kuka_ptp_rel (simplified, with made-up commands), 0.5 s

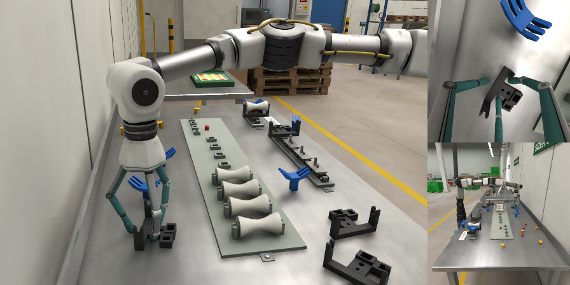R joints 101 43 -115 44 -72 80 34, 700 -426 14, 0 0 -100, -81 59 0, 50, tips 0 -32 199, 27 16 199, -27 15 199. Torso joints 296. Base. Camera 927 134 438, -53 -76 -37, -83 56 2

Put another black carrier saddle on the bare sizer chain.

GRIP(29.6)
SET_thumb({thumb_x 0.0, thumb_y 11.2, thumb_z 0.0})
SET_index({index_x -9.7, index_y -5.8, index_z 0.1})
SET_middle({middle_x 9.4, middle_y -5.1, middle_z 0.1})
